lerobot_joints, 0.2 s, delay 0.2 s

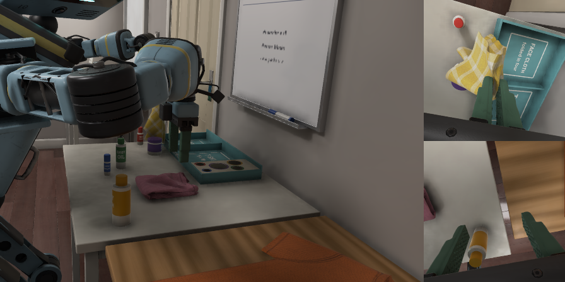R joints 127 71 -87 126 99 -97 56, 397 -318 981, 0 1 -100, 0 -100 -1, 70. L joints 126 67 -87 106 -92 88 -50, 523 375 995, 24 -1 -97, 97 2 24, 7. Torso joints 391. Base. Camera 127 -1138 1248, 38 89 -26, 92 -38 7
{"right_j1.pos": 126.5, "right_j2.pos": 70.5, "right_j3.pos": -86.5, "right_j4.pos": 126.2, "right_j5.pos": 99.4, "right_j6.pos": -97.3, "right_j7.pos": 56.3, "right_grip.pos": 63, "left_j1.pos": 126.0, "left_j2.pos": 67.3, "left_j3.pos": -86.8, "left_j4.pos": 106.4, "left_j5.pos": -92.4, "left_j6.pos": 88.1, "left_j7.pos": -49.7, "left_grip.pos": 6, "t1.pos": 391.1, "forward.pos": 0.0, "left.pos": 0.0, "turn_left.pos": 0.0}

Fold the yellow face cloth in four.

{"right_j1.pos": 126.4, "right_j2.pos": 70.5, "right_j3.pos": -86.6, "right_j4.pos": 126.2, "right_j5.pos": 99.3, "right_j6.pos": -97.2, "right_j7.pos": 56.2, "right_grip.pos": 63, "left_j1.pos": 124.3, "left_j2.pos": 61.0, "left_j3.pos": -86.6, "left_j4.pos": 97.1, "left_j5.pos": -94.7, "left_j6.pos": 86.1, "left_j7.pos": -52.6, "left_grip.pos": 5, "t1.pos": 391.2, "forward.pos": 0.2, "left.pos": 0.2, "turn_left.pos": 0.0}
